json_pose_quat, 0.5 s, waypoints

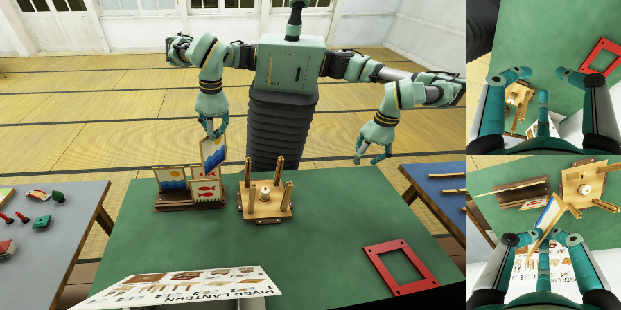R 574 -182 364, 1 -2 -100, 38 93 -2, 0, tips 0 -9 146, 6 4 145, -5 4 146. L 431 311 250, 0 -1 -100, 22 98 -1, 45, tips 0 31 146, 26 -15 146, -26 -15 147. Base. Camera 1071 6 763, -72 -18 -67, -25 97 0
{"right": {"position": [0.574, -0.182, 0.364], "rotation": [0.005, 0.193, 0.981, -0.010], "gripper": 0.000, "thumb": [0.000, -0.009, 0.146], "index": [0.006, 0.004, 0.145], "middle": [-0.005, 0.004, 0.146]}, "left": {"position": [0.431, 0.311, 0.250], "rotation": [0.001, 0.111, 0.994, -0.003], "gripper": 0.045, "thumb": [0.000, 0.031, 0.146], "index": [0.026, -0.015, 0.146], "middle": [-0.026, -0.015, 0.147]}, "base": [0.000, 0.000, 0.000]}

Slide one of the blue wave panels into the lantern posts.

{"right": {"position": [0.504, 0.020, 0.366], "rotation": [0.000, -0.088, 0.996, -0.014], "gripper": 0.019, "thumb": [0.000, 0.012, 0.133], "index": [-0.017, -0.010, 0.127], "middle": [0.018, -0.011, 0.126]}, "left": {"gripper": 0.046, "middle": [-0.027, -0.015, 0.146]}}
